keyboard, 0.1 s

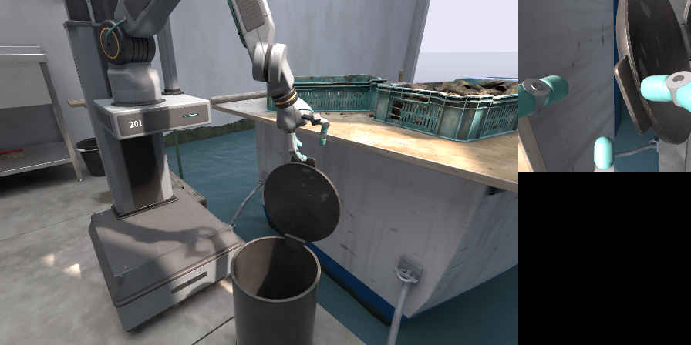R 130 241 695, 43 88 21, -90 43 5, 63, tips 0 -40 141, 34 20 141, -34 19 141. Camera 880, -1 41 91, 100 2 0

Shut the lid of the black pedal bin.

> a2 f7 s4 x1
